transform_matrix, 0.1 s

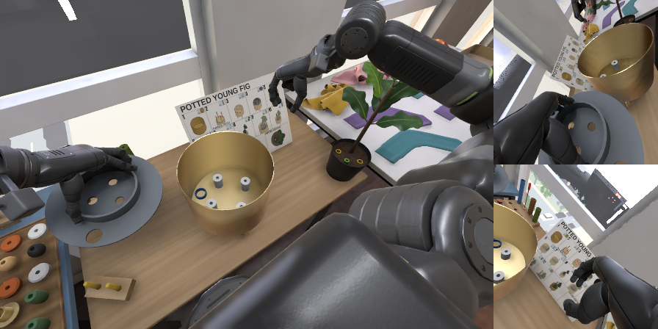R 369 -400 339, 1 0 -100, 96 26 1, 34, tips 15 22 125, 24 71 125, 6 71 125, -10 40 66, -22 39 59. L 397 52 308, 1 0 -100, -48 88 0, 96, tips 14 23 118, 21 -112 122, 4 -111 123, -13 -108 121, -28 -102 103. Base. Head -36 52. Camera 63 -46 677, 48 -36 -80, -59 -81 1
right matrix: -0.262 0.965 0.005 0.369 0.965 0.262 0.001 -0.400 0.000 0.005 -1.000 0.339; gripper: 0.034; thumb: 0.015 0.022 0.125; index: 0.024 0.071 0.125; middle: 0.006 0.071 0.125; ring: -0.010 0.040 0.066; little: -0.022 0.039 0.059
left matrix: -0.875 -0.484 0.008 0.397 -0.484 0.875 0.004 0.052 -0.009 0.000 -1.000 0.308; gripper: 0.096; thumb: 0.014 0.023 0.118; index: 0.021 -0.112 0.122; middle: 0.004 -0.111 0.123; ring: -0.013 -0.108 0.121; little: -0.028 -0.102 0.103
base: 0.000 0.000 0.000
head: -0.629 0.904

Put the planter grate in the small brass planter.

right matrix: -0.263 0.965 0.005 0.370 0.965 0.263 0.001 -0.400 -0.001 0.005 -1.000 0.339; thumb: 0.015 0.023 0.124; ring: -0.010 0.040 0.065; little: -0.021 0.039 0.058
left matrix: -0.985 -0.172 0.009 0.372 -0.172 0.985 0.002 0.019 -0.010 0.000 -1.000 0.347; thumb: 0.011 0.009 0.122; index: 0.021 -0.100 0.125; middle: 0.005 -0.105 0.124; ring: -0.012 -0.104 0.122; little: -0.028 -0.104 0.103
head: -0.627 0.903
